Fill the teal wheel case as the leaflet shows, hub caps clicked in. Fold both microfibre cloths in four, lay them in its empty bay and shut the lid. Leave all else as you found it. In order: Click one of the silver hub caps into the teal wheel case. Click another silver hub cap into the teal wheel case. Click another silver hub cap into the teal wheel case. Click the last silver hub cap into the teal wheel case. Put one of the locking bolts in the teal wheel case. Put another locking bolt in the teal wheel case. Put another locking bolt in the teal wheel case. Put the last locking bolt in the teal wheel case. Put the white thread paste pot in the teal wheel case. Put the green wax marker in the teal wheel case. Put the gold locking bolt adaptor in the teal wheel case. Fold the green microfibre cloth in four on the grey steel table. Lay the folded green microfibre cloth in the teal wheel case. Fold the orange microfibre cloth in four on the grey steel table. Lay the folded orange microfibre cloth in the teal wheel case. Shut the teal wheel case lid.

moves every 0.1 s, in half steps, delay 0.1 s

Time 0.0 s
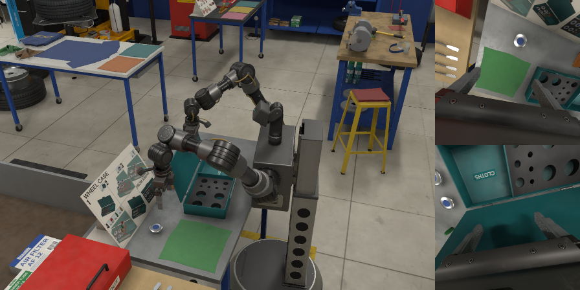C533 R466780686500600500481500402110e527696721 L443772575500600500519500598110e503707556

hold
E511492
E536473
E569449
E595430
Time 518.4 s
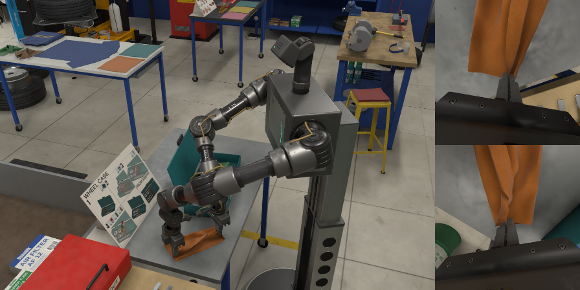C533 R497824577500600500444500583002e481721626 L452824548500600500556500417002e490714520

R503514495e510520500 L503516495
R503510497e509522504 L501510496
R502506500e505514503 L502506500
R500504500500500500508e502506500 L502504500500500500510
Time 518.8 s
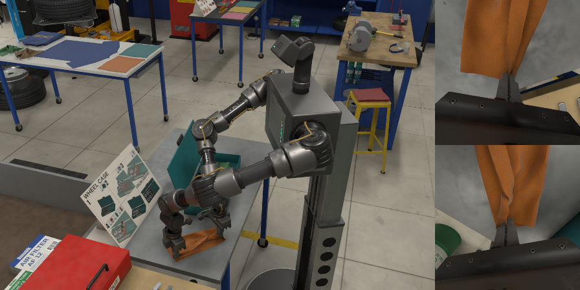C533 R498827576500600500445500583002e483724625 L453827547500600500556500417002e491717520

R501504496 L502502499500500500508
R502504492500500500518 L503500495500500500518
R502502490 L504500491
R501502488500500500510 L506500491500500500519
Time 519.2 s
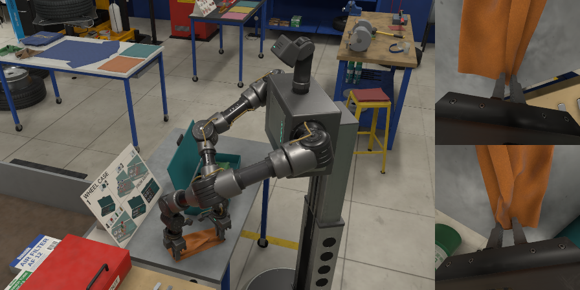C533 R498828575500600500445500583020e484725624 L453828546500600500556500417010e491717519

R502500484 L507500489
R502500484 L507498489500502500505
R500500482 L510498486
R503500480 L512500486500500500500
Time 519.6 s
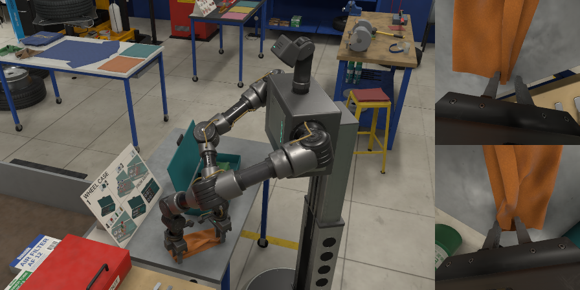C533 R498828572500600500445500583030e485726622 L455828544500600500555500417032e491717517

R505496479 L510498484
R508494483500500500504e509506490 L510494484
R507486489e503502495 L509484488
R506474493500500500504 L505474495500500500504
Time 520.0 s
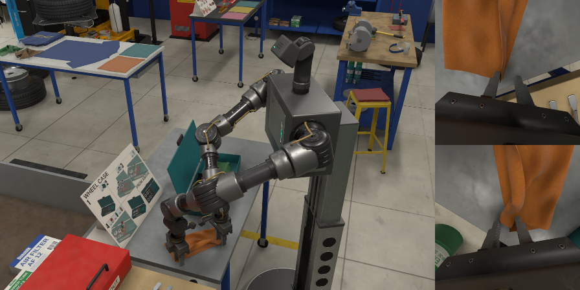C533 R500827568501600500445500583034e487726619 L457827540500600500555500417032e492716512

R500458500 L500458500
R496446509 L494446507
R480442532 L487442521
R467446550 L479448534
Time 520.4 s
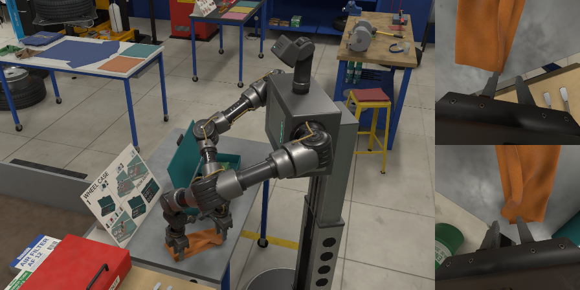C533 R499818568500600500445500583036e485722620 L456818541500600500555500417036e491710508

R461456560 L472456547
R464466555 L467464550e483478551
R477480536 L479478534e489484538
hold
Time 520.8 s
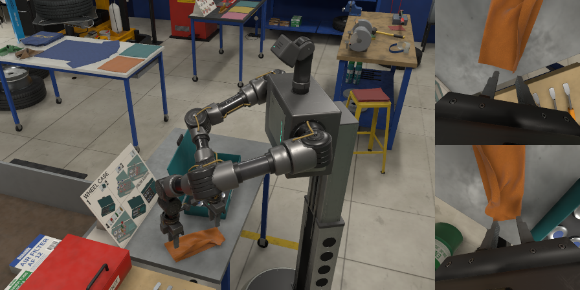C533 R492809580500600500445500583036e477715631 L450809550500600500555500417036e488704515

L500500498
R501500496
hold
hold
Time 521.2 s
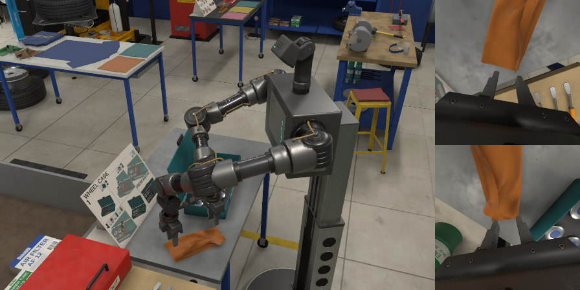C533 R492809580500600500445500583036e476714633 L450809550500600500555500417036e487703517

hold
L502500500
B500500501
B500500511
